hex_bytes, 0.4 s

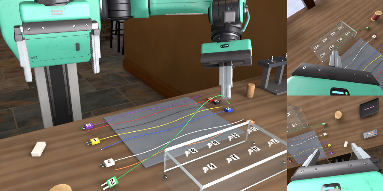R -149 177 492, 0 100 0, -93 0 -36, 110. L 186 265 579, -9 75 -65, -92 20 35, 0. Camera 402, 0 42 91, 100 0 0

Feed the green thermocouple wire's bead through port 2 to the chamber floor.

8008018008008008000009D27188BEA23B0F537FF5
